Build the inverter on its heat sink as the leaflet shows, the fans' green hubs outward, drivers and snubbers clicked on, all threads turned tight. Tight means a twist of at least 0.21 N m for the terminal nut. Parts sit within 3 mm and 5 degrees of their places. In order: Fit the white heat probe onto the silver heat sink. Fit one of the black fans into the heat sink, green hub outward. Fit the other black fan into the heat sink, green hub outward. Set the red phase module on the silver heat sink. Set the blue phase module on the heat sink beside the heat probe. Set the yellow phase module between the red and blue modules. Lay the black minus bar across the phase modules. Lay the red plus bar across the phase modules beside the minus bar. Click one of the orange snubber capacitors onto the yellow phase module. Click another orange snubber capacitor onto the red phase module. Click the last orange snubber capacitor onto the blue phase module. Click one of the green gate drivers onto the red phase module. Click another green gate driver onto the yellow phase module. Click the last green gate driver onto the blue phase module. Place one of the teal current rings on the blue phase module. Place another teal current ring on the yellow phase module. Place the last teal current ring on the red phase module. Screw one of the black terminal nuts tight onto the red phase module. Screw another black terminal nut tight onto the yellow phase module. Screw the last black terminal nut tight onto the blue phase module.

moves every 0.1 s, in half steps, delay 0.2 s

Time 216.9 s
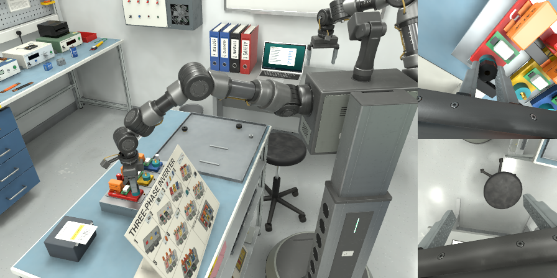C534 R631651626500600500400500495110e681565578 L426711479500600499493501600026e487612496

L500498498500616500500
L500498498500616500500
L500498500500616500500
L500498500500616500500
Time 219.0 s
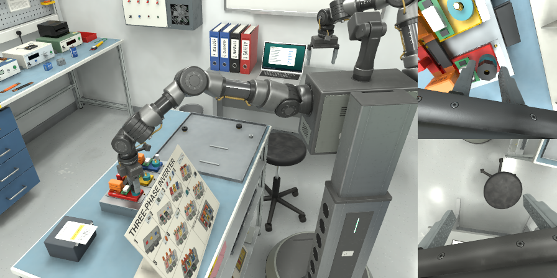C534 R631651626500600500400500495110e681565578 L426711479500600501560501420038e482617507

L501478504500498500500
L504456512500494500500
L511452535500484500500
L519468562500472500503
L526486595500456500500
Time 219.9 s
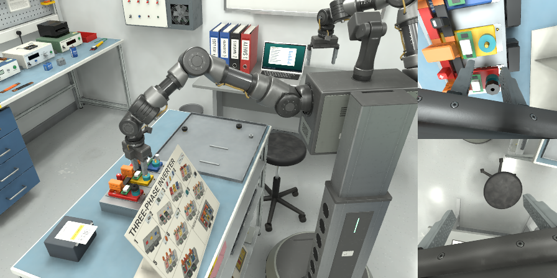C534 R631651626500600500400500495110e681565578 L430703497499600501582501443041e486603522

L534506622502416500500
L532508617502416500500
L531510615500416498500
L531514613500416500500
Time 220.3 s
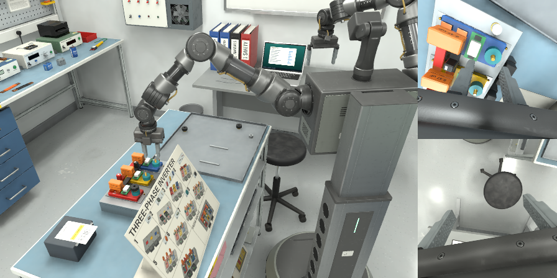C534 R631651626500600500400500495110e681565578 L438705523499600500600501497041e491595535

L531514611500416500500
L533518610500414500500
L531522611500416500500
L531526613500416500500
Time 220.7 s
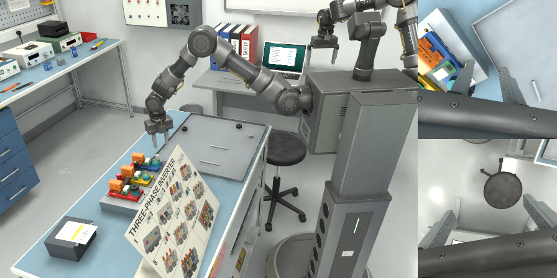C534 R631651626500600500400500495110e681565578 L444707547499600499584501554041e494592541

L531528615502414500500
L534528618500414502500e492532544
L535528624500416502500e494538555
L535528626500420500500e497542563
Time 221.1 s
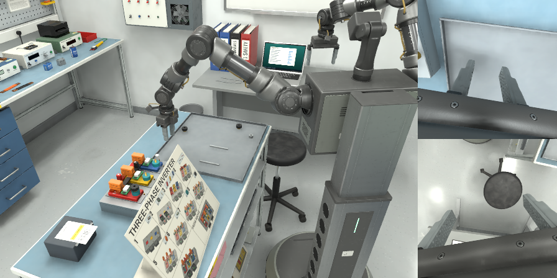C534 R631651626500600500400500495110e681565578 L450713570499600499539501592041e492596547

L537528628502422500500e500548567
L534528622502432500500e506546568
L531524611502444500500
L525518585500458500500
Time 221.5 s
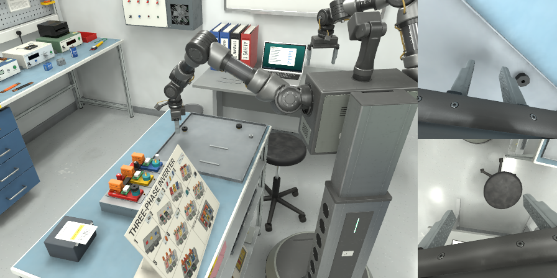C534 R631651626500600500400500495110e681565578 L457718595500600498483502598041e492605560

L517512558500472500500
L511506533502486500500
hold
L500498500
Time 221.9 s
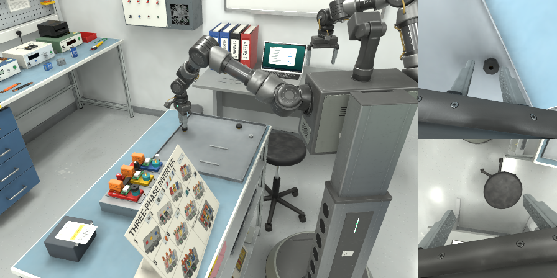C534 R631651626500600500400500495110e681565578 L462723614500600498452502588041e494613572

hold
hold
hold
L500516500500502500500
